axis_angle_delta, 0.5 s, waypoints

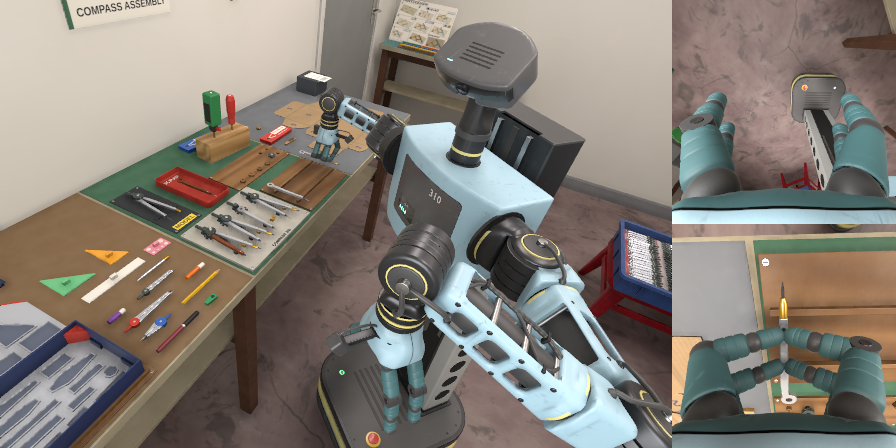R 76 -581 30, 0 0 -100, 77 64 0, 0, tips 19 -7 108, 19 7 108, -19 8 108, -19 -8 108. L 369 289 224, 1 0 -100, 0 -100 0, 112, tips 19 66 131, 19 -66 131, -19 -66 131, -19 66 131. Base. Camera 597 520 731, -37 -69 -62, -91 39 11

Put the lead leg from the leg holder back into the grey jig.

right position: 14.3 11.8 0.6; rotation: 0.00 -0.07 1.00 3.4; thumb: 0.0 0.3 -0.1; index: 0.0 -0.3 -0.2; middle: 0.0 -0.4 -0.3; ring: 0.0 0.5 -0.3
left position: 0.0 0.0 0.0; index: 0.0 0.0 0.0
base: 0.0 0.0 0.0
